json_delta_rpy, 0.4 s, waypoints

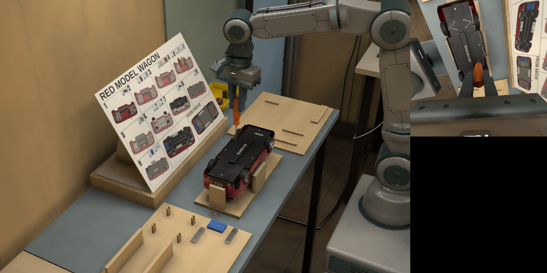R 484 94 228, 1 0 -100, 99 -13 1, 17. Camera -48 1219 983, 40 -72 -57, -88 -48 -2

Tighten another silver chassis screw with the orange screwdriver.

{"arm": {"position": {"x": 8.6, "y": 26.8, "z": 0.1}, "rotation": {"roll": -0.5, "pitch": 0.2, "yaw": 54.4}, "grip": 0.00}}
